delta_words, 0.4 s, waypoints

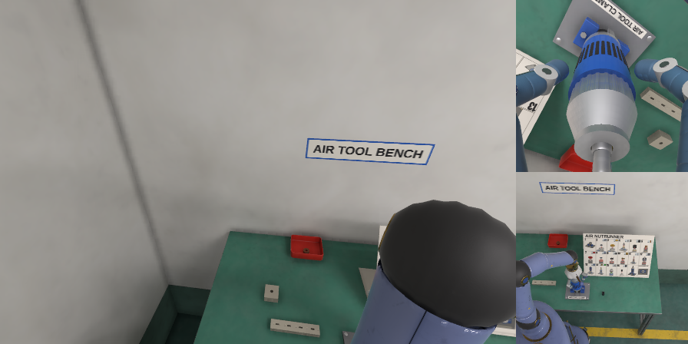R 327 624 307, 0 100 0, -100 0 5, 68, tips 0 -42 146, 36 21 146, -36 21 146. Base. Camera 788, 0 51 86, 100 0 0

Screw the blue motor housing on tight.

R up 1 ccw 7 open 1t500500500i500500500m499501500 B500500500
